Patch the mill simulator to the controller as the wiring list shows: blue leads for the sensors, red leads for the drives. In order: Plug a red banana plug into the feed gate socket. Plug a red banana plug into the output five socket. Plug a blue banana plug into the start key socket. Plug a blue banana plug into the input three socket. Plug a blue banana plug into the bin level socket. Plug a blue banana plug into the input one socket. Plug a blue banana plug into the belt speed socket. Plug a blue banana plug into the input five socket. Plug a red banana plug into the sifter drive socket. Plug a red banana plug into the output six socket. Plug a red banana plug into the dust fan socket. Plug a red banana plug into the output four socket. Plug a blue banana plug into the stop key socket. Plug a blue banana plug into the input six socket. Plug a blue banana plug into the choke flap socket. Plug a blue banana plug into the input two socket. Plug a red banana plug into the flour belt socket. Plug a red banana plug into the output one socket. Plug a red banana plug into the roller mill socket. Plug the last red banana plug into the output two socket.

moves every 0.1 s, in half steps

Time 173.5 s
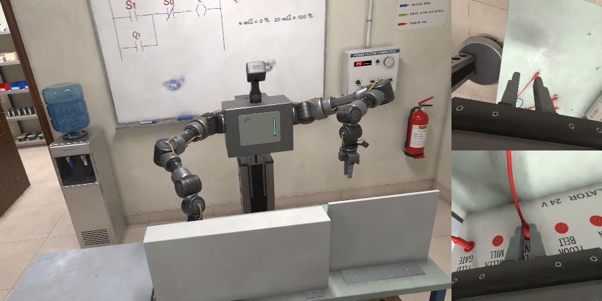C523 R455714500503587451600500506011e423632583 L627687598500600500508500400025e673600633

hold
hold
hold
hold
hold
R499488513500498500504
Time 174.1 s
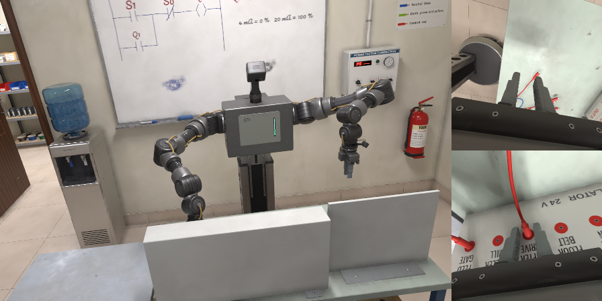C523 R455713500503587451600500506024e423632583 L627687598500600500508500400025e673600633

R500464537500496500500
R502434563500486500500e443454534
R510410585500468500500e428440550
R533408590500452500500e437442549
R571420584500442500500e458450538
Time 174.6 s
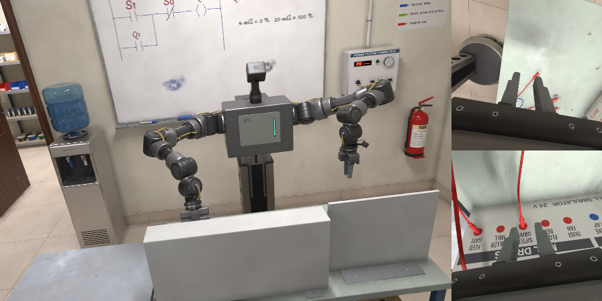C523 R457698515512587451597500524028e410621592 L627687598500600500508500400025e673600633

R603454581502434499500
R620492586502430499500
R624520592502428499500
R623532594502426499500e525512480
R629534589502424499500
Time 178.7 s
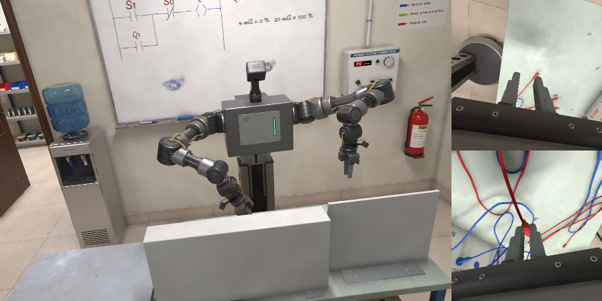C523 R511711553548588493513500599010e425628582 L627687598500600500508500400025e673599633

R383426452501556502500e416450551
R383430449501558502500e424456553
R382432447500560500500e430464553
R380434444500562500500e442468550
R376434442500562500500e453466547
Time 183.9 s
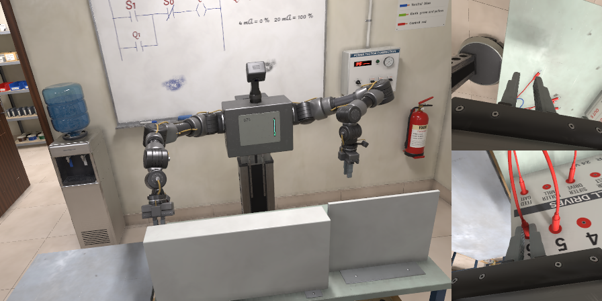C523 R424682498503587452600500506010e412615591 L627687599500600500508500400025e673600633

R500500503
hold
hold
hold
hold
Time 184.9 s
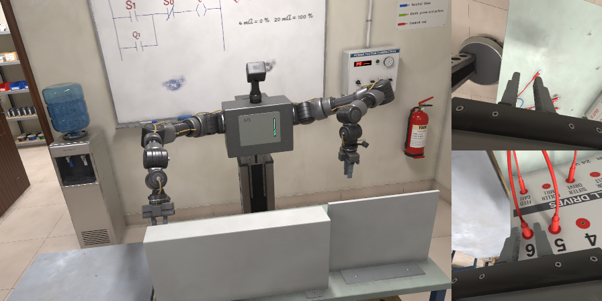C523 R425682498503586450600500507024e410615593 L628687598500600500508500400025e674600633

R498500501
R499488508500496500504
R499468523502490499500e484474519
R504446536506470501500
R510434545510442503500
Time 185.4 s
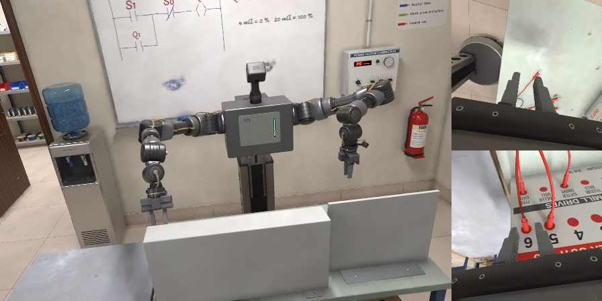C523 R425675503509588453598500520028e408611596 L627687598500600500508500400025e673600633

R525440548514420505500
R538460552515410507500
R550484555514408509500
R552506558514406512500
R551520557512406513500e548472477
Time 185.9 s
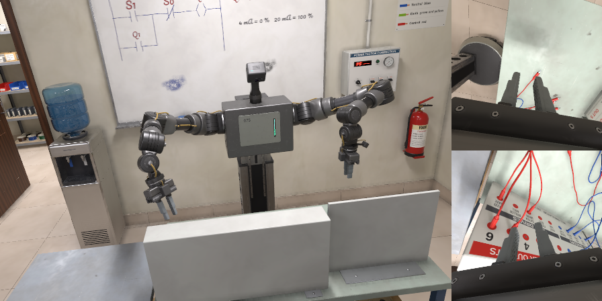C523 R435669516529593479557501582028e412603595 L627687598500600500508500400025e673600633

R544530554509406516500e550480473
R541532549505408514500e547488473
R538538549504408512500
R536538546503406510500
R533538545499406508500e536498481
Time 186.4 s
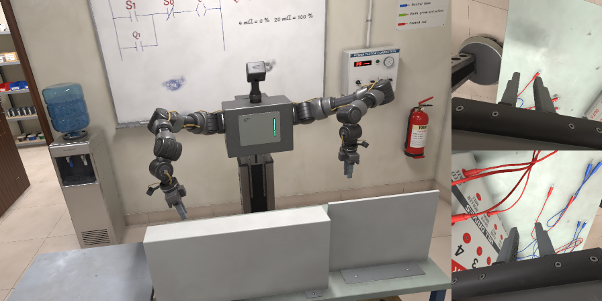C523 R445678528525597505482500598028e423599589 L627687598500600500508500400025e674600633

R533538542499408506500e533502484
R532542544500408503500e529512482
R529544540502406499500e535512480
R525544538504406495500e536516478
R524546537506406495500e547514476
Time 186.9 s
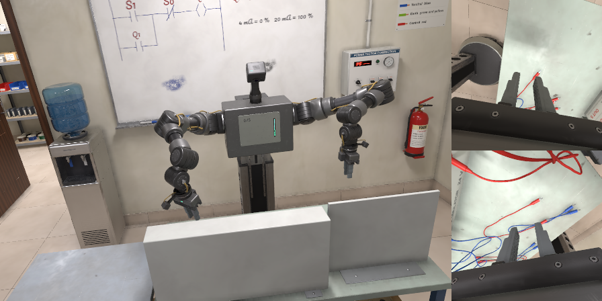C523 R452688538515597521417500556028e431601585 L627687598500600500508500400025e673600633

R522548536508406497500e551518475
R519550536510406497500e560518474 L500500500
R513554535513408498500e564524473
R508556531516410501500e568526475
R504560529517410503500e570532477
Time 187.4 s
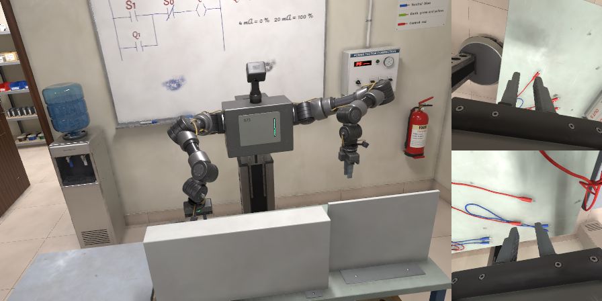C523 R455701546493593535402500481028e446606578 L627687598500600500508500400025e673600633

R500562524516408505500e566538479
R498564521515408507500e557538483
R495568516511410509500e543536488
R495572514509410509500e536532491
R498568511505420506500e517536493
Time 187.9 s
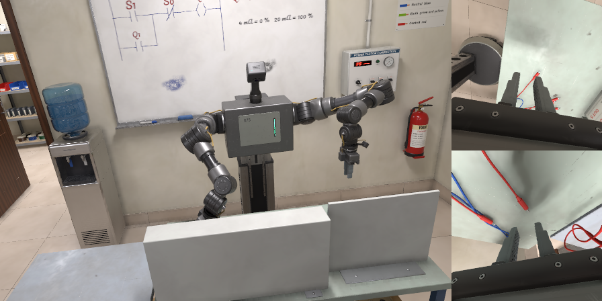C523 R455718551461588527443500418028e459615574 L627687598500600500508500400025e673600633

R503560510502436503500e498542494
R504542505501458502500e488536497
R501522502500478500500
hold
hold
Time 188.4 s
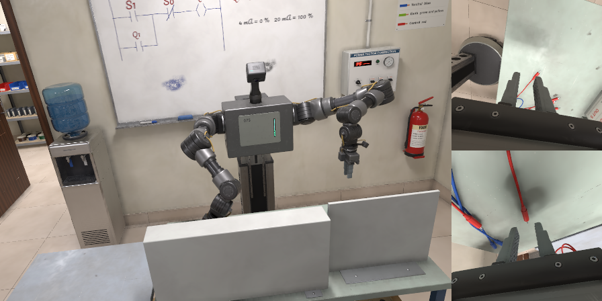C523 R455725552455588517466500406028e458622574 L627687598500600500508500400025e673600633

hold
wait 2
R498500501
R497498502
hold
hold
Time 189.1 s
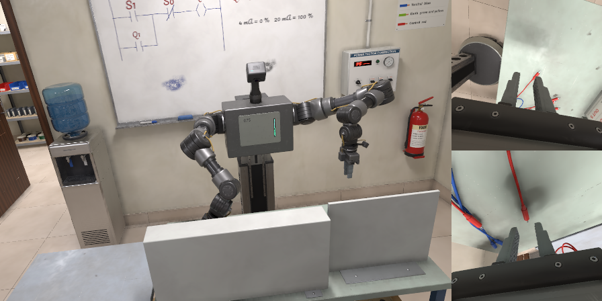C523 R455725552455588517466500406028e458622574 L627687598500600500508500400025e673600633

hold
R498508501500502500497
R496518501
R494532502500504500500
R494540502
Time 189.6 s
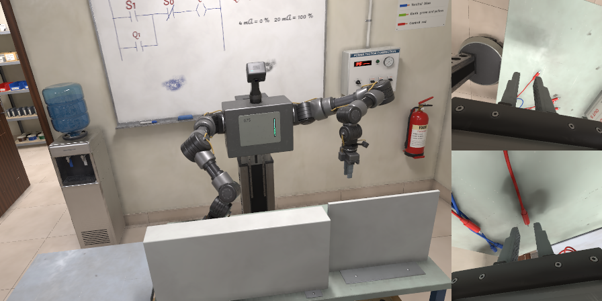C523 R454729552455588518464500407025e458624574 L627687598500600500508500400025e673600633

R494540502499502498500
R496532501499502498500e493532500 Le499500498
R497522502e489526498
R498514501e493520500
Re494510499
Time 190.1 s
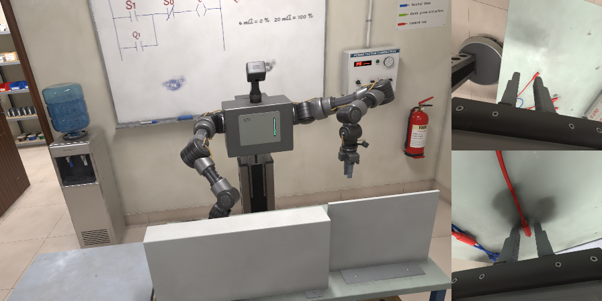C523 R453736552456588518463500407025e457631573 L627687598500600500508500400025e673600633

hold
hold
R500500500500500500475
hold
hold
hold
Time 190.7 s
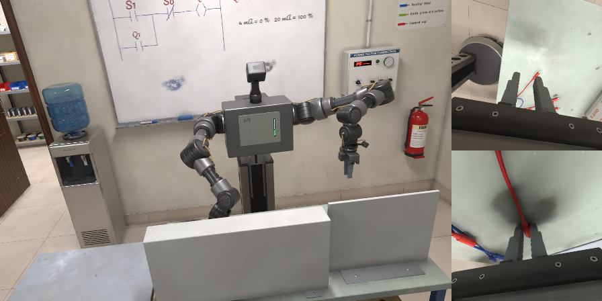C523 R453736552456588518463500407011e456632573 L627687598500600500508500400025e673600633

hold
hold
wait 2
R505454504500520500500
R511408509500544500500
R524366512500572500500e495412506
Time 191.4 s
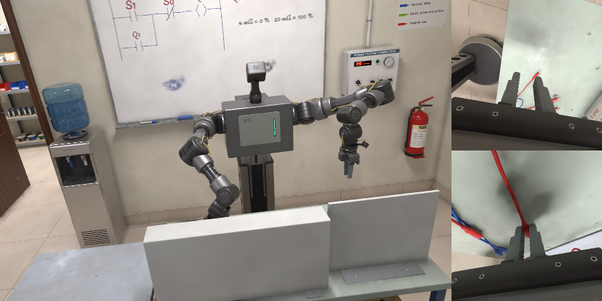C523 R454728553459588523451500413010e455627574 L627687598500600500508500400025e673600633

R535354517501588502500e511394512
R546342516501600502500e517384517
R553340516503604500500e509386526
R558344515503606500500e492390536
R561346515502606499500e471396541
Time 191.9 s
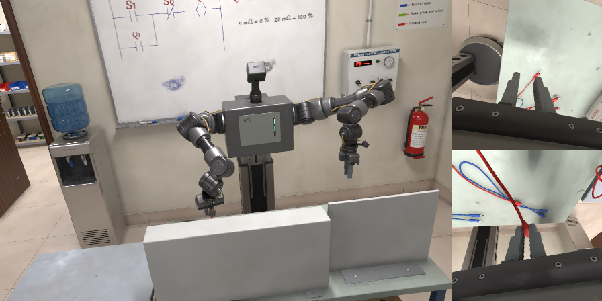C523 R465691556488588546403499475010e455600579 L628687598500600500508500400025e673600633

R562344514502608499500e445404550
R563344511503608498500e422416559
R563344508503608498500e404432565
R562346507503606498500e393456563
R560346504502604499500e394472562
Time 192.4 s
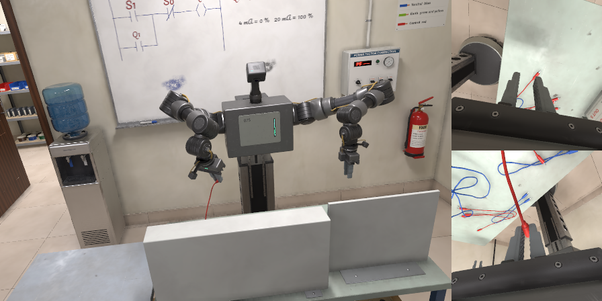C523 R481654558529588538420500560010e436581593 L627687598500600500508500400025e673600633

R556348502502602499500e412476562
R553346498500602497500e433466564
R552346499500600497500e459452567
R553344498500600497500e488444561
R555346497500598497500e518432556
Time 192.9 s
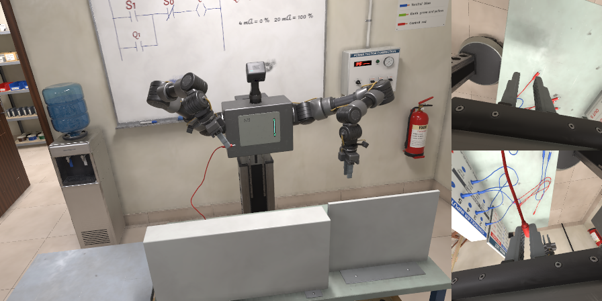C523 R493616558549587503493500600010e423572608 L627687598500600500508500400025e673600633

R561352495500594500500e552420554
R569358497500588500500e585406559
R592376497500566500500e618414550
R613398499499538498500e641434533
R637442494500516500500e645462506
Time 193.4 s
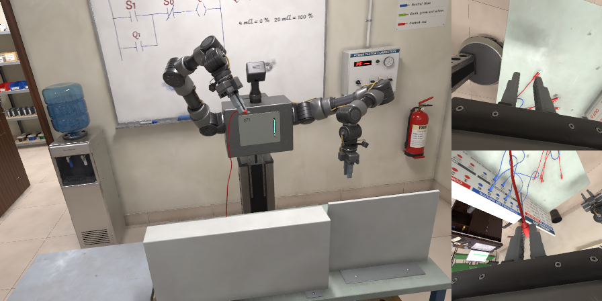C523 R513584558542587474553500585010e445552620 L627687598500600500508500400025e673600633

R649488490e631490483
R641542484500502500500e597516459
R626580480499504498500e566536444
R583616474499510498500e521550430
R537638473500514497500e485558425
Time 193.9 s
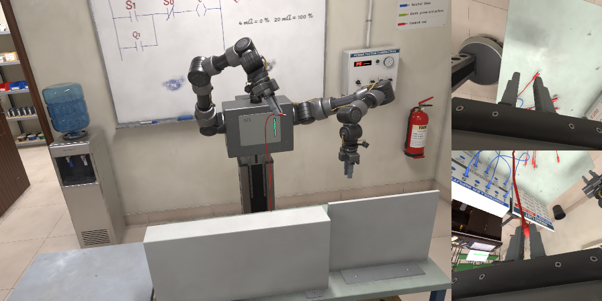C523 R544594554539587471558501582010e468555611 L628687598500600500508500400025e673600633

R482648469500520497500e445568421
R444646467500524497500e425572428
R415638468500530500500
R404632471500532500500
R401626473500534500500
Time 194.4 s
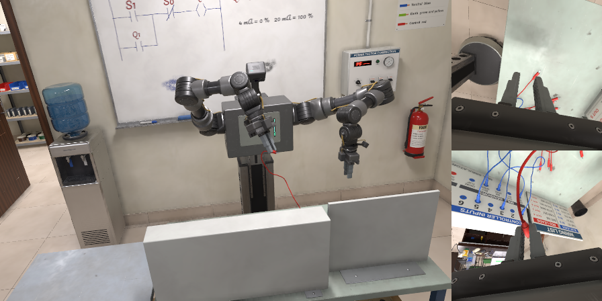C523 R532628546533587463574500567010e452571595 L627687598500600500508500400025e673600633

R401626473500534500500
R398626473501536502500e440560475
R398630473501538502500e446562477
R404628474500538500500e455564479
R410632474500538500500e462574475
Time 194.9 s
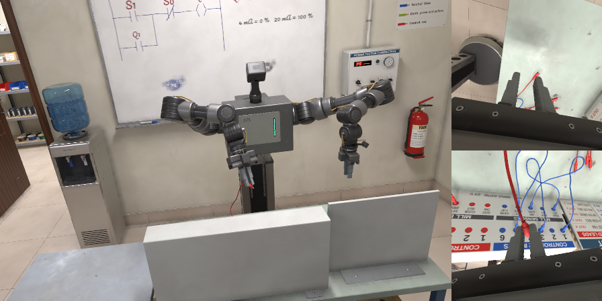C523 R508660539521587455591500541010e437588589 L627687598500600500508500400025e674600633

R414634471500538500500e471578474
R420638469500536500500e478584474
R428640459498532501500e486590473
R436638450498528501500e491596474
R449630431500522500500e504594475
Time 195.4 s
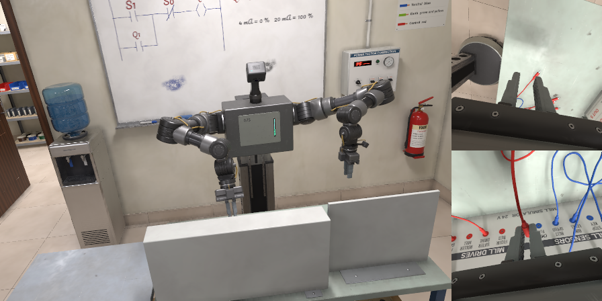C523 R489694530507587451599500513010e432609582 L627687598500600500508500400025e673600633

R462616414500514500500e514588478
R478590405500508500500e529570479
R491558410e537552480
R501526437497500500500e531526488
R502506472e514508495
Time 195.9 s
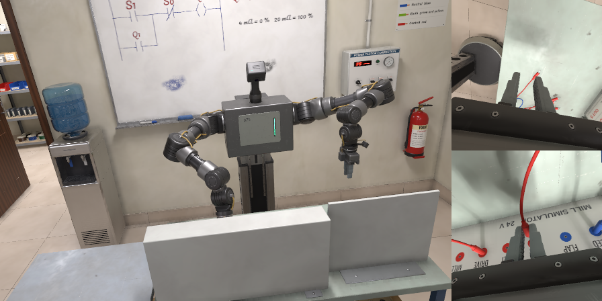C523 R483714511503587451600500506010e438624577 L627687598500600500508500400025e673600633

Re502502499
hold
hold
hold
hold
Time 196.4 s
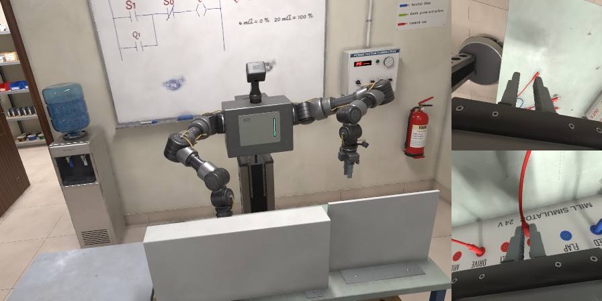C523 R484714510503587451600500506010e438625577 L627687598500600500508500400025e673600633

hold
R503498500
R503498500
hold
hold
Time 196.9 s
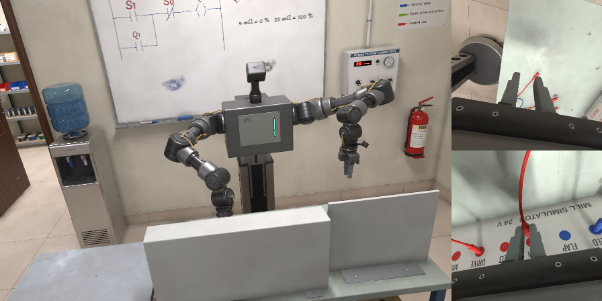C523 R484714510503587451600500506010e438625577 L627687598500600500508500400025e673600633

hold
hold
hold
hold
hold
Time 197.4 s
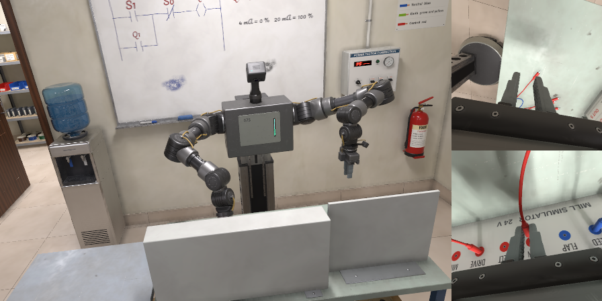C523 R484714510503587451600500506010e438625577 L627687598500600500508500400025e673600633

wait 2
R499498496
R499498491
R499500488503500500500
R499500488
R502500489
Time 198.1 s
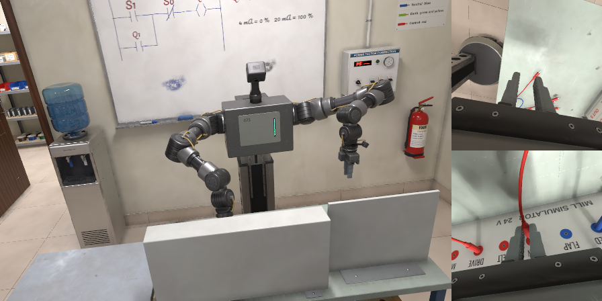C523 R484713508503587452600500506010e439625577 L627687598500600500508500400025e673600633

R502498489
R502500489
R501500487
R501500487
R501498487
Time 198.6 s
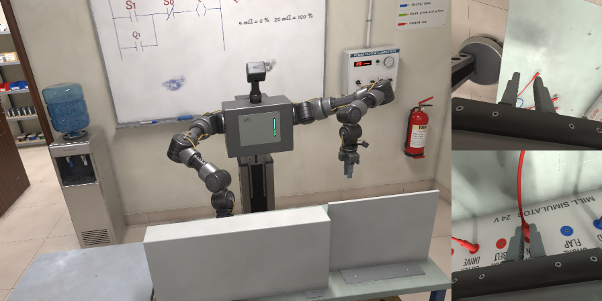C523 R484713505503588452600500506010e442626576 L627687598500600500508500400025e673600633

R500500490
R501500487
R501500484497500500500
R500500483
R500498483
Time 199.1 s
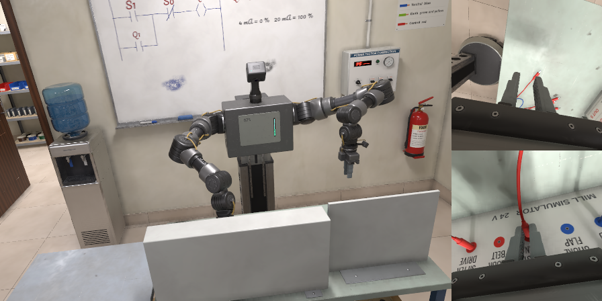C523 R484713503503588452600500507010e443626576 L627687598500600500508500400025e673600633

R500498480
R500500476
hold
hold
R500500493
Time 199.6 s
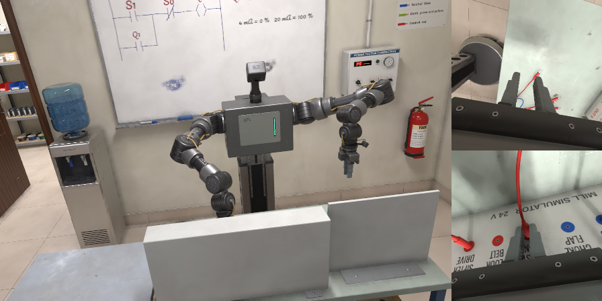C523 R484713502503588453600500507010e444627576 L627687598500600500508500400025e673600633

R498500501
hold
hold
hold
R498500501500500500514
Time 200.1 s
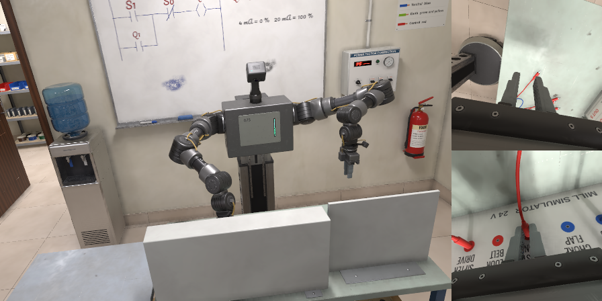C523 R484713502503587451600500507010e443627576 L627687598500600500508500400025e673600633

hold
hold
hold
R501496504500500500504
R500478524e486474505
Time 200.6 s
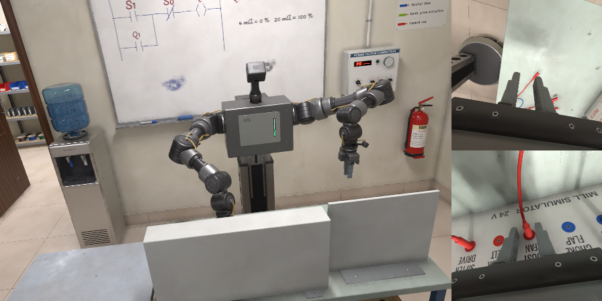C523 R484713502503587451600500507028e443627576 L627687598500600500508500400025e673600633

R500458547503498500500
R504438576511488502500
R511432596517474503500
R528440613521454505500e460440524
R544462621523438508500e477448519
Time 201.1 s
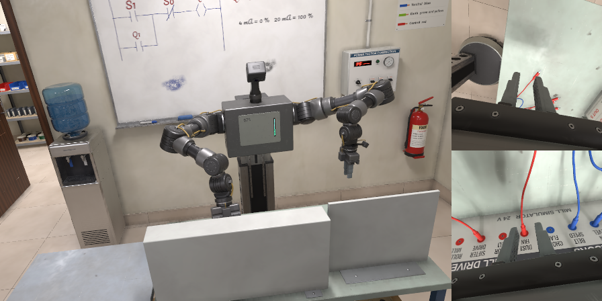C523 R487700521509591460597500523028e434614580 L627687598500600500508500400025e673600633

R566484620524428510500e503464508
R582502613520424510500e526478496
R603512593512420506500e547492486
R620516573504416502500e562502480
R630522553498416494500e565518477
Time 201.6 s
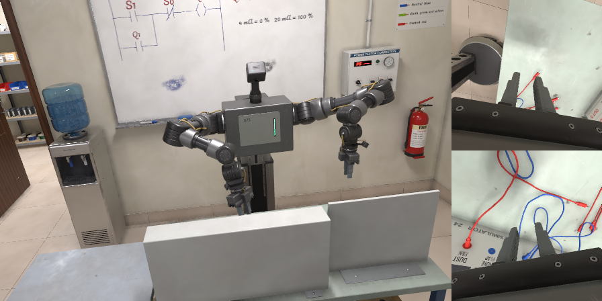C523 R508700545521596481564501577028e441609579 L627687598500600500508500400025e673600633

R631528543495418486500e561532478
R627544539495420479500e556550479
R620558539494420475500e550562481
R604574541497426475500
R585582539500436480500
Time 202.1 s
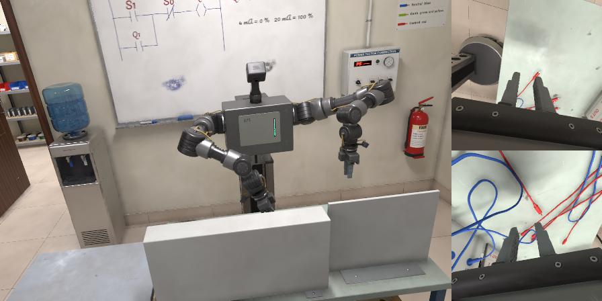C523 R538712556543590500501500600028e455621574 L627687598500600500508500400025e673600633

R560580535501450487500
R539568526500464493500
R519540516499480496500
hold
hold
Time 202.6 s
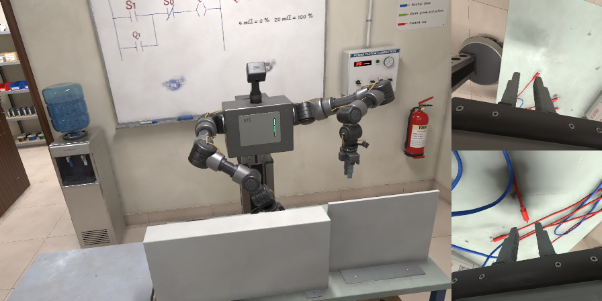C523 R547725561547587513474500597028e464632573 L628687598500600500508500400025e673600633

hold
hold
hold
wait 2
R497502500
hold
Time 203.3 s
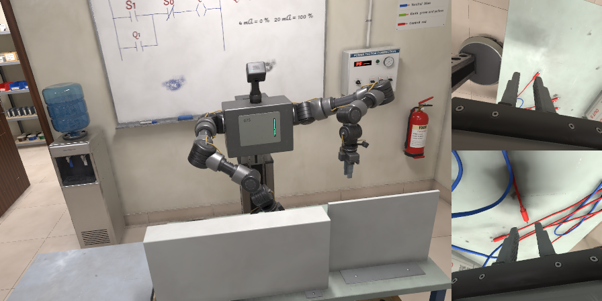C523 R547725561547587512474500597028e463632573 L627687598500600500508500400025e673600633

hold
hold
R503506500500500500496
R507516502
R510530503
R510540503
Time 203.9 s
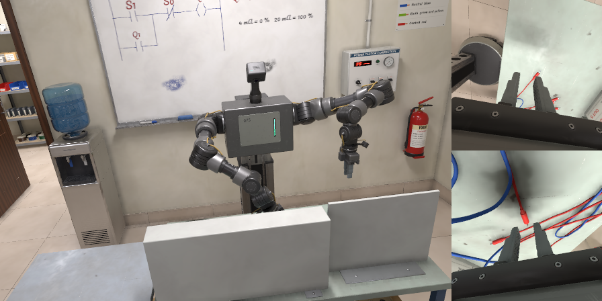C523 R548728561547587513474500597024e465635573 L627687598500600500508500400025e673600633

R508540501
R507532502
R503522500
R501514502498498501500
hold
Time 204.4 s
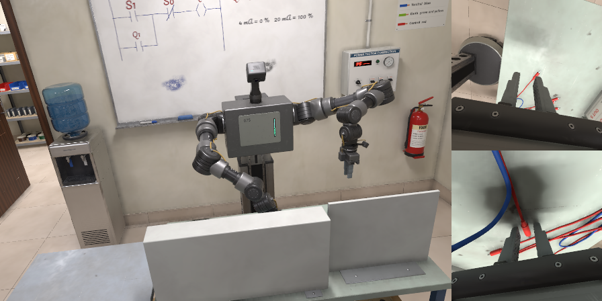C523 R549735562547588512474500597024e467640573 L627687598500600500508500400025e673600633

R500502500500500500500
hold
R498500501500500500476
R498498501500500500500
hold
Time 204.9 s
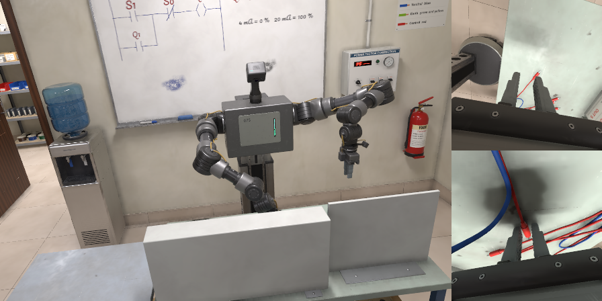C523 R549736562546588512474500596011e467640573 L627687598500600500508500400025e673600633

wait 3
R500500500
hold
hold
R488498497e496490498
R475498493
R463494490
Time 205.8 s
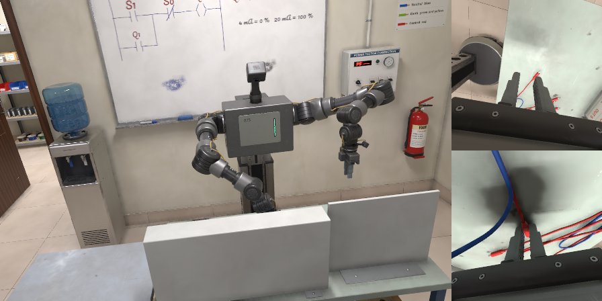C523 R547735561546588512474500597011e466639573 L628687598500600500508500400025e673600633

R461488491500502500500
R469460491500510500500
R476430490501522502500
R459404485500536503500
R434398477499546506500e425422513
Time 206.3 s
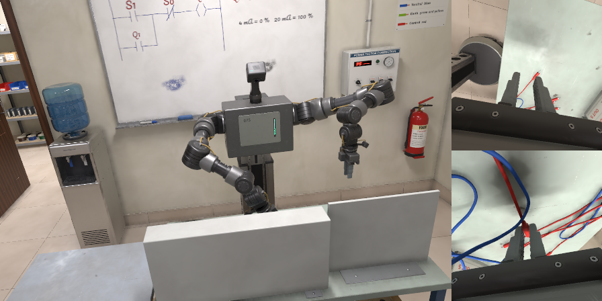C523 R539723558547588506488500599011e455631574 L628687598500600500508500400025e673600633

R406408470500552507500
R390420464501556509500
R381434458503560510500
R378442455504560509500e417450536
R376448452503562508500e424454538
